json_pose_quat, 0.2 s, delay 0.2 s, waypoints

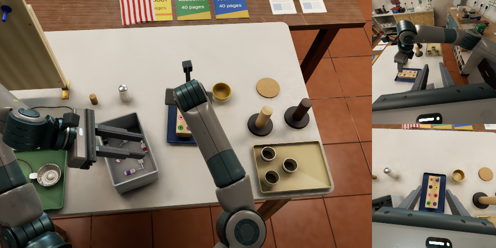R 659 291 153, 33 37 -87, 71 -70 -3, 78. L 407 194 327, 69 -46 -55, -53 -85 5, 36. Camera 251 -117 1108, 32 32 -89, 75 -66 4
{"right": {"position": [0.659, 0.291, 0.153], "rotation": [0.110, -0.894, -0.370, -0.228], "gripper": 0.078}, "left": {"position": [0.407, 0.194, 0.327], "rotation": [0.150, 0.851, -0.230, 0.447], "gripper": 0.036}}

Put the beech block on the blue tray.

{"done": true}
